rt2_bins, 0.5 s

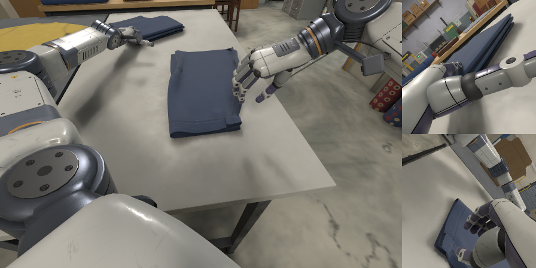R 444 190 108, -5 28 -96, -77 60 21, 32, tips 15 23 124, 21 70 126, 4 71 125, -12 71 122, -28 73 109. L 540 827 1, 35 29 -89, -70 -55 -45, 96, tips 122 -3 32, 24 -134 108, 3 -141 112, -16 -133 108, -35 -118 92. Base. Head 41 49. Camera 109 49 370, 50 44 -75, 66 -75 0

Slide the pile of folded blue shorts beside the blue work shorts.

0 128 128 128 128 128 128 168 128 128 128 128 128 128 128 128 128 128 128 128 128 128 128 108 152 128 128 128 128 0 128 128 128 128 128 128 129 127 128 129 128 128 128 128 128 128 128 128 128 128
